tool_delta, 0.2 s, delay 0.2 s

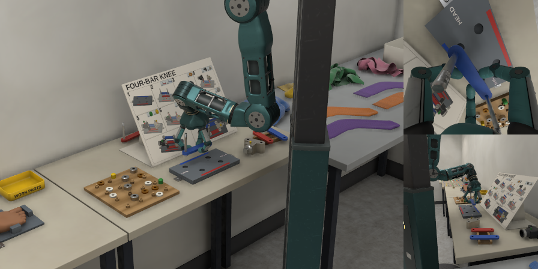R -28 993 1993, 3 100 -2, -33 -1 -94, 30, tips 0 -24 135, 21 12 137, -19 11 135. Base. Camera 1052, 0 42 91, 100 1 0

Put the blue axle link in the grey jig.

R499501509500500500485t500502499i492495496m504497497 B500500501
